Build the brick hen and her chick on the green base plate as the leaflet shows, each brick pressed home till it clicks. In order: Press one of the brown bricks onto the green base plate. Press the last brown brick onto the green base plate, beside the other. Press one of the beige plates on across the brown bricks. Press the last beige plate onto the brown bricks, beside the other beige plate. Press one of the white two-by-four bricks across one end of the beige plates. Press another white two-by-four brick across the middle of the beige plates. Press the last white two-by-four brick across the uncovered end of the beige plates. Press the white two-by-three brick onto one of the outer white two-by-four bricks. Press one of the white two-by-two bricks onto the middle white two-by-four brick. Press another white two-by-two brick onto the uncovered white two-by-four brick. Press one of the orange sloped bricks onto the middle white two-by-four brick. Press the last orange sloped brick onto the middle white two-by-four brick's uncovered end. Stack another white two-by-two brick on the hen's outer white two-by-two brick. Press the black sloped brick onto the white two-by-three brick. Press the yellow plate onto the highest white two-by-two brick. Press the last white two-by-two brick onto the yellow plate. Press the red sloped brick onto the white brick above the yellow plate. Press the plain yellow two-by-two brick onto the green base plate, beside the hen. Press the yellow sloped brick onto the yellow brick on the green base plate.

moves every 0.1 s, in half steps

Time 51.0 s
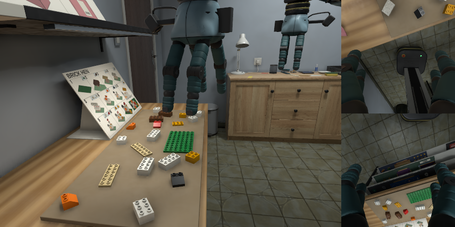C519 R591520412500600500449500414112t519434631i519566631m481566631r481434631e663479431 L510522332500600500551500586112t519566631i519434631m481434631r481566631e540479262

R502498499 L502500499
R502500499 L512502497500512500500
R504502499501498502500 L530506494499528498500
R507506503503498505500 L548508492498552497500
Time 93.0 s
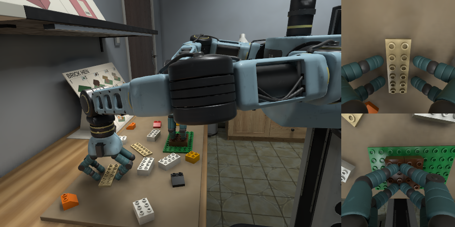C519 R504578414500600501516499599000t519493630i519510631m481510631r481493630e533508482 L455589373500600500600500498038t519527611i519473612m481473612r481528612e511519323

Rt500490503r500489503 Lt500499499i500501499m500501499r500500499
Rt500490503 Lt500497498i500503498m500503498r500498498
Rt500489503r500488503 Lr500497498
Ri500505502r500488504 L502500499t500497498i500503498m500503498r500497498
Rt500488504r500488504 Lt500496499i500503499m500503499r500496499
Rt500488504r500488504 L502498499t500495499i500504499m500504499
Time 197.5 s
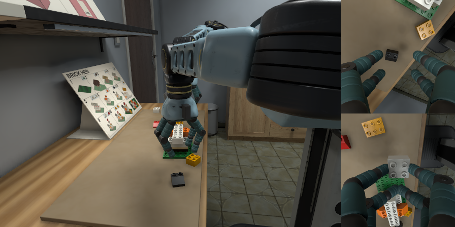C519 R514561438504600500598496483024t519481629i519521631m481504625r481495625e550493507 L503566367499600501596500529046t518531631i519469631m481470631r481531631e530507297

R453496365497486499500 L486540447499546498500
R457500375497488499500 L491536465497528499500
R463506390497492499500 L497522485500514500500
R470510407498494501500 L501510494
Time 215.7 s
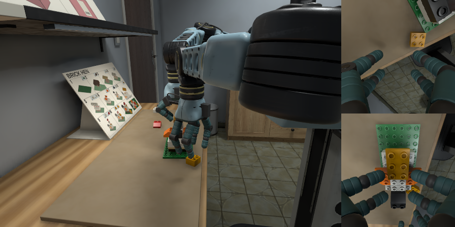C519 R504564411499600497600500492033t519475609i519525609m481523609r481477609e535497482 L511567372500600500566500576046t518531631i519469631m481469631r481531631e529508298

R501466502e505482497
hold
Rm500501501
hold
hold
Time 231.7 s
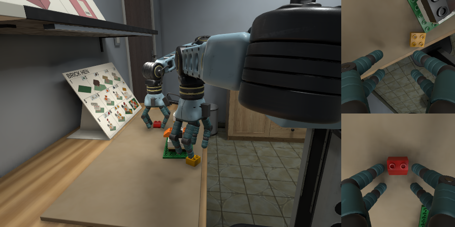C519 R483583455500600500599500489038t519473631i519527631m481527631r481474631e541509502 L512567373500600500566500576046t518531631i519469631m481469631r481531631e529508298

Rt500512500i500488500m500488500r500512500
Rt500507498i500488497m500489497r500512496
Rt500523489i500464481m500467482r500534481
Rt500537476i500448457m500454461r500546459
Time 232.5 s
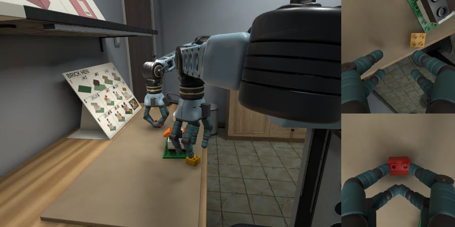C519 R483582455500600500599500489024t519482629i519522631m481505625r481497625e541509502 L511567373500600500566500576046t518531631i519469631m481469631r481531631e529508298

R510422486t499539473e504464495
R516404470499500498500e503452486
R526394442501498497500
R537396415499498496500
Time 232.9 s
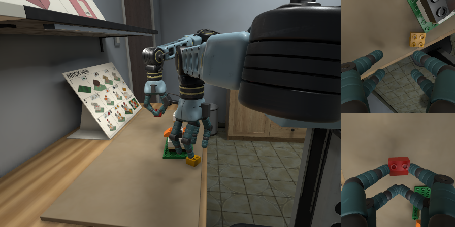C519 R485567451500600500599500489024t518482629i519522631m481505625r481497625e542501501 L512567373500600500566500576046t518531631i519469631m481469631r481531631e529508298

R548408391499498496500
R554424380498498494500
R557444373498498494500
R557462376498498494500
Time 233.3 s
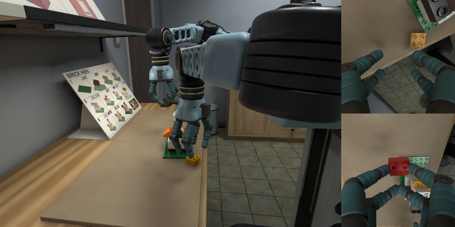C519 R494552431503600500599497490024t518482629i519522631m481505625r481497625e540494491 L512567373500600500566500576046t518531631i519469631m481469631r481531631e529508298

R552480386499498496500
R546494402
R535504426499498498500
R527510446
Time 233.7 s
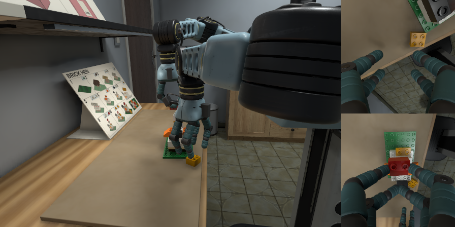C519 R502550412505600501600495491024t518482629i519522631m481505625r481497625e537492479 L511567372500600500566500576046t518531631i519469631m481469631r481531631e529508298

R516508470
hold
Rt501539474i500445445
hold
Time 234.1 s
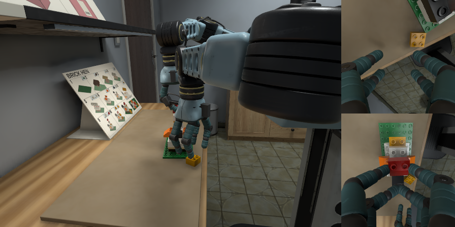C519 R503551408505600500600495492024t518482629i519522631m481505625r481497625e536492476 L511567372500600500566500576046t518531631i519469631m481469631r481531631e529508298

hold
hold
hold
R502500503
hold
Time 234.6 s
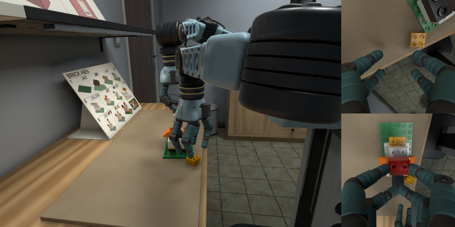C519 R503551409505600500600495492024t519482629i519522631m481505625r481497625e536492477 L511567372500600500566500576046t518531631i519469631m481469631r481531631e529508298

hold
hold
R504502514
R506506523499498498500
R506506523
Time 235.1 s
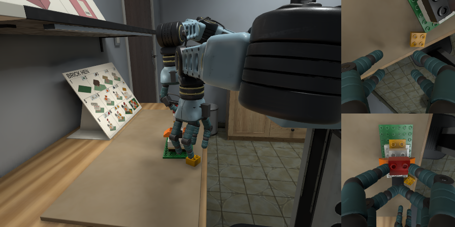C519 R504552410505600500600495492024t519482629i519522631m481505625r481497625e536492478 L511567372500600500566500576046t518531631i519469631m481469631r481531631e529508298

R503506512
hold
R501504502
R501504502
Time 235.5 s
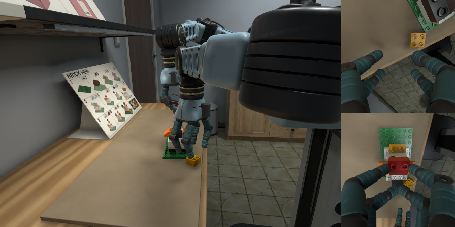C519 R504553412506600500600494493024t519482629i519522631m481505625r481497625e536493480 L511567372500600500566500576046t518531631i519469631m481469631r481531631e529508298

R502508503
R504512502498500501500t499539475i500445444
R503516501
R501522502497500499500
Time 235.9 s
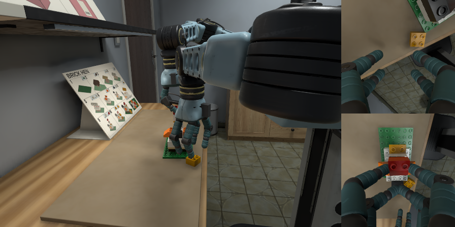C519 R504554412506600499600494492024t519482629i519521631m481505625r481497625e536493480 L512567372500600500566500576046t518531631i519469631m481469631r481531631e529508298

R501524502497500499500
R501522502t500540472i500445447
hold
hold
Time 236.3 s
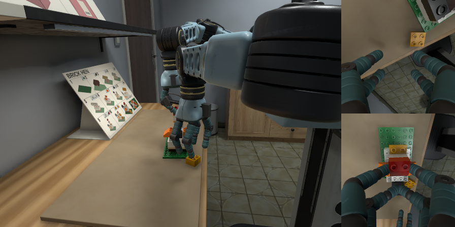C519 R504555412506600499600494492024t518482628i519522631m481505625r481497625e536494480 L512567372500600500566500576046t518531631i519469631m481469631r481531631e529508298

hold
hold
R504510502t500531483i500450465m500468473r500531473
R504502502500500500500t500511496i500479493m500487493r500512493 L502500503
R501500502t500499500i500501500m500501500r500499500 L507504517
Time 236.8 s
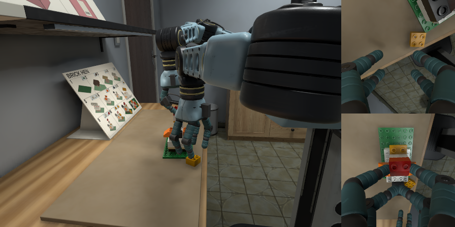C519 R504555412506600499600494492025t518482628i519523631m481506626r481496625e536494480 L512567372500600500565500576046t518531631i519469631m481469631r481531631e529508298

R501496502t500497500i500503500m500503500r500497500 L511510534
R502478503t500496500i500505500m500505500r500496500 L515518548
R504458509498496501500t500488502i500509500m500517503r500482504 L517524554
R508454533499478503500t500487502i500509500m500519504r500480505 L516520549
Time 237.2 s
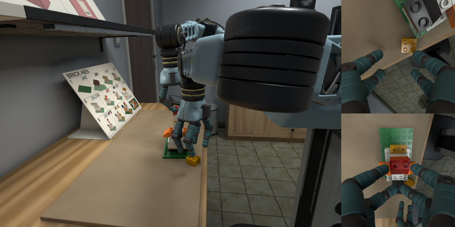C519 R503552412506600499600494493036t518477629i519528631m481512627r481490626e536493480 L513570379500600500565500576046t518531631i519469631m481469631r481531631e523507304

R512464564501454502500t500493502i500504500m500517504r500481504 L513514542
R516488593501424502500t500498501i500499500m500511502r500488502e527502576 L511508527
R518510610502402503500i500498500m500506501r500493501
R518526610502388503500m500504501r500496501
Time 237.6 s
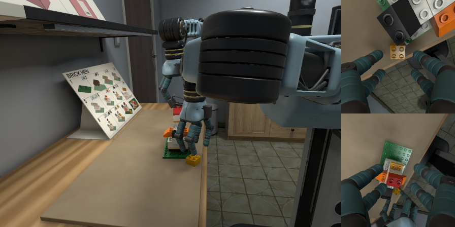C519 R505548426504600501595496531047t518469631i519532631m481529630r481472630e541493492 L515572385500600500566500576046t518531631i519469631m481469631r481531631e519507309

R518532603502384503500
R515534595502382503500r500498500
R514534589502382503500r500499500
R514534587501382504500e548534569
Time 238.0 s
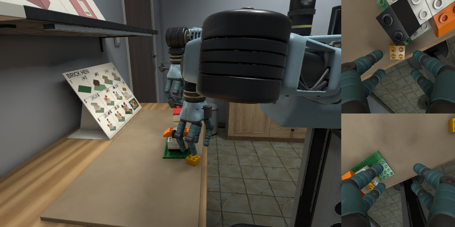C519 R507554443500600503552497586046t518469631i519532631m481531631r481469631e548499507 L515572385500600500566500576046t518531631i519469631m481469631r481531631e519507309

R515534584501382504500e553534565
R515534584501382504500e563532566
R515534584499382503500
R513536588499382503500
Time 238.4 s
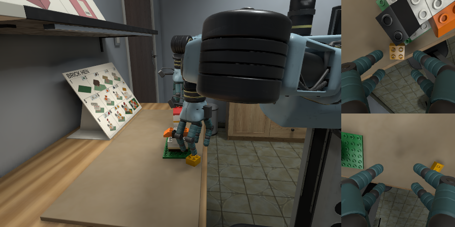C519 R509560458495600501483498598046t518469631i519532631m481531631r481469631e558505519 L515572385500600500566500576046t518531631i519469631m481469631r481531631e519507309

R513538592498384501500
R514540594498388501500
R516538593498396501500
R514536587498410501500
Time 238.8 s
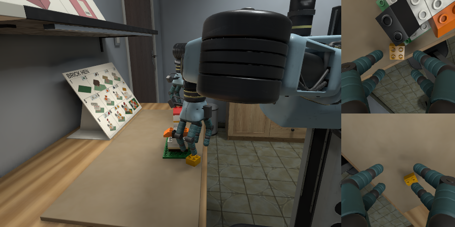C519 R511567474495600496424499565046t518469631i519532631m481531631r481469631e571512528 L515572385500600500566500576046t518531631i519469631m481469631r481531631e519507309

R513532580498424501500
R510526565499446498500
R507518550500464500500
R506510530502482499500
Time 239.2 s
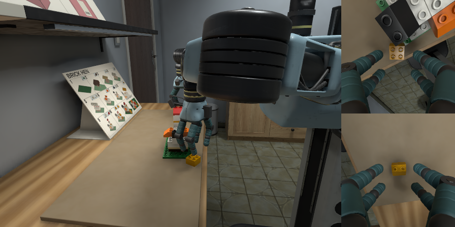C519 R513572487498600493406500533046t518469631i519532631m481531631r481469631e580516531 L515572385500600500566500576046t518531631i519469631m481469631r481531631e519507309

hold
hold
hold
hold
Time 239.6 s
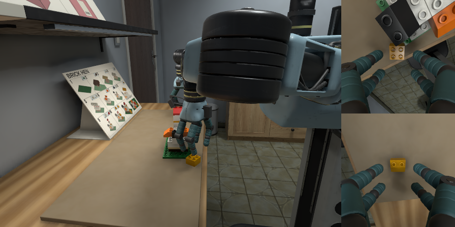C519 R513573489498600493405500530046t518469631i519532631m481531631r481469631e581516531 L515572385500600500566500576046t518531631i519469631m481469631r481531631e519507309

hold
R501498497e497494499
R501498494e497492499 L501498497
hold
L501500497
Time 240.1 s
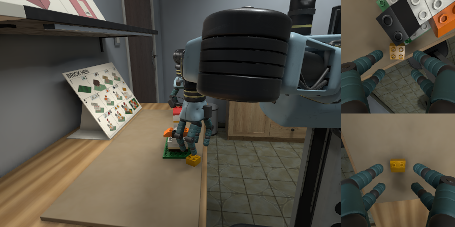C519 R513573488498600493405500530046t518469631i519532631m481531631r481469631e580515531 L515572385500600500566500576046t518531631i519469631m481469631r481531631e519507309

R502500499
hold
hold
L511510491
L518522483
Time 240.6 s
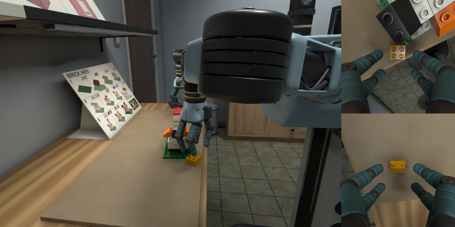C519 R513573488498600493405500530046t518469631i519532631m481531631r481469631e580515531 L515573384500600500566500576046t518531631i519469631m481469631r481531631e520507309

L518536483
L511544488
L507544493500502500500
L505538497
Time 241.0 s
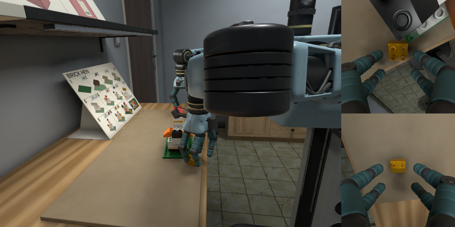C519 R513573488498600493405500530046t518469631i519532631m481531631r481469631e580515531 L517581382500600500566500575046t518531631i519469631m481469631r481531631e520511307

L503524498e498500504
Le498498504
hold
hold
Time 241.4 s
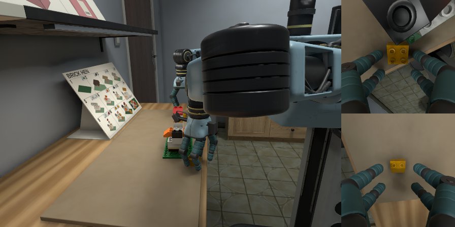C519 R513573488498600493405500530046t518469631i519532631m481531631r481469631e580515531 L517583382500600500566500575046t518531631i519469631m481469631r481531631e520511307

hold
Lt500494500i500506500m500506500r500494500
Lt500488500i500512500m500512500r500488500
Lt500488500i500512500m500512500r500488500
Lt500489500i500512500m500512500r500488500
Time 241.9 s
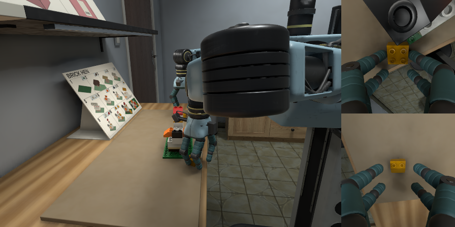C519 R513573488498600493405500530046t518469631i519532631m481531631r481469631e580515531 L517583382500600500566500575029t518522631i519477631m481478631r481522631e520511307

Lt500492497i500512496m500512496r500488496
Lt500475487i500537479m500534480r500466480
Lt500463474i500552456m500546459r500454459
Lt500461472i500554450m500540459r500460459
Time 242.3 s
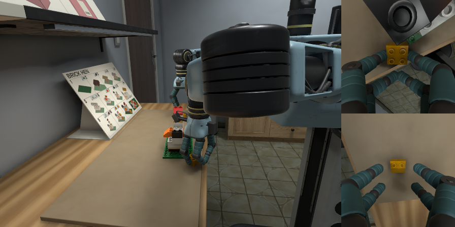C519 R513573488498600493405500530046t518469631i519532631m481531631r481469631e580515531 L517583382500600500566500575024t518519630i519478631m481495625r481505625e520511307

L503496501t501460472i500555447m500538462r500462462
L510484501
L521470503500496500500
L550464510500478500500t499461473
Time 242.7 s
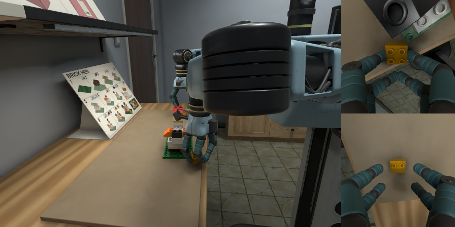C519 R513573488498600493405500530046t518469631i519532631m481531631r481469631e580515531 L519581382500600500566500575024t520518629i519478631m481495625r481504625e520510307

L570466518499460498500
L560480518497464499500
L531490511
L509498503
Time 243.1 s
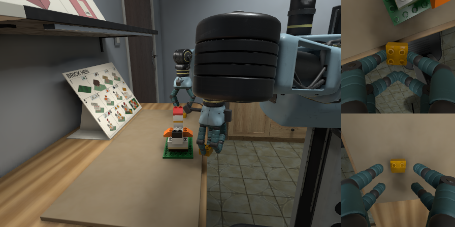C519 R513573488498600493405500530046t518469631i519532631m481531631r481469631e580515531 L528576385500600499551501586024t517518629i519478631m481495625r481504625e518508311

hold
L502500499502500499500
hold
hold
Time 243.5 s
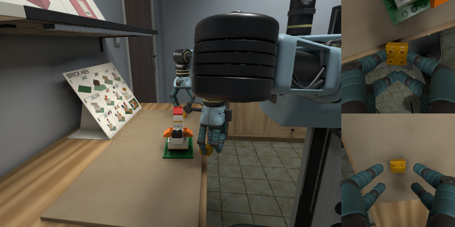C519 R513573488498600493405500530046t518469631i519532631m481531631r481469631e580515531 L528576385500600499550501586024t517518629i519478631m481495625r481504625e518508311

L505494518500486500500t502462476i500555449m500537464r500464464
L511488541500470500500t502464478i500554453m500535468r500466468
L514484568500446500500t501465479i500552456m500534470r500467470e464474579
L515482584500426500500t499466481i500552458m500533472r500468472
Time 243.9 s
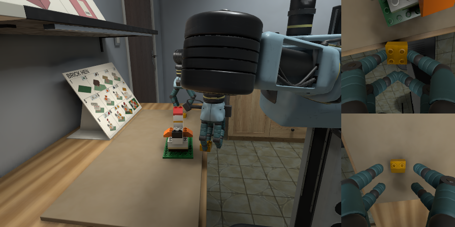C519 R513573488498600494405500530046t518469631i519532631m481531631r481469631e580515531 L529575391500600499536501593024t520518629i519478631m481495625r481504625e514506318

L513484592499404503500t499467482i500551460m500532473r500469474
L511486596499392503500i500550461m500531474r500469475
L507490597501384502500t500467482i500550462m500531475r500470475
L501492595501380502500t500468483r500470476e492482599
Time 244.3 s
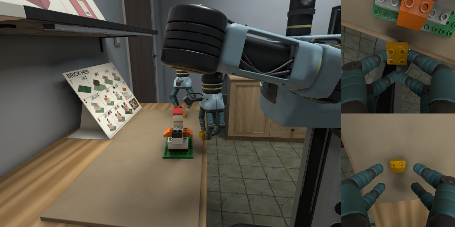C519 R513573488498600493405500530046t518469631i519532631m481531631r481469631e580515531 L531572408500600498476502597024t518518629i519478631m481495625r481504625e509502338

L494496593501378502500i500549463m500530476e499482597
L486498591501380502500
L473502590500384500500
L460508584500392500500
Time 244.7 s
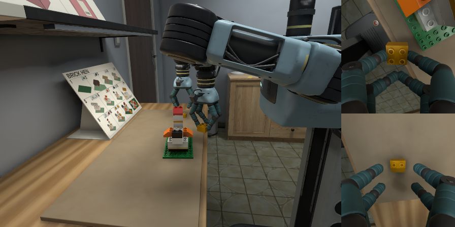C519 R513573489498600493405500530046t518469631i519532631m481531631r481469631e580515531 L528572425501600498417502556024t518518629i519478631m481495625r481504625e509499354

L444514568500406500500
L434518549501424502500
L436516526501450502500
L446514509501474502500
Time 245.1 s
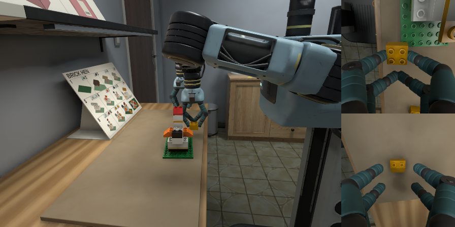C519 R513573489498600493405500530046t518469631i519532631m481531631r481469631e580515531 L518575435502600497401503511024t518518629i519478631m481495625r481504625e509501362

L468508499501490502500
L485504496
hold
Lt500469484r500471477
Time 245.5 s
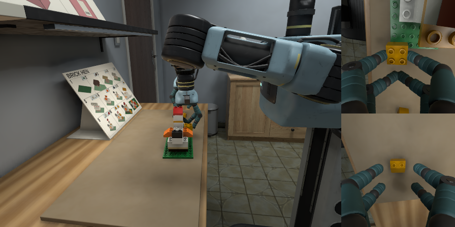C519 R513573488498600493405500530046t518469631i519532631m481531631r481469631e580515531 L514576435502600498400502506024t518518629i519478631m481495625r481504625e509502362

hold
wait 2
R506508508 L501502487503502501500
R508522516 L500506478503504501500
R509536518 L502516477504504502500
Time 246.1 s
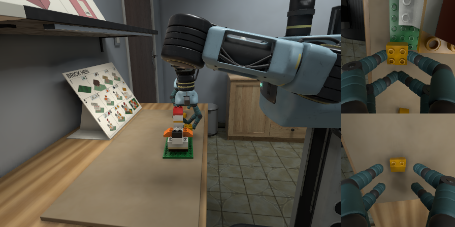C519 R514574490498600493405500530046t518469631i519532631m481531631r481469631e581516531 L514576434502600499400502507024t518519630i519478631m481495625r481505625e509502360

R507544510 L501520483501504502500
R503542505 L501518490
R503536501 L501510494
R502522499 L501506497
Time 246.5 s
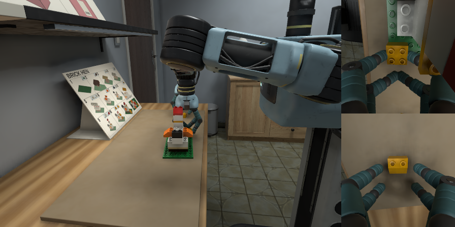C519 R514582492498600493405500530046t518469631i519532631m481531631r481469631e582518531 L514579432501600499400501509024t518519630i519478631m481495625r481505625e508503359

L503504498
L502504499
L502506499
L502512499503500501500
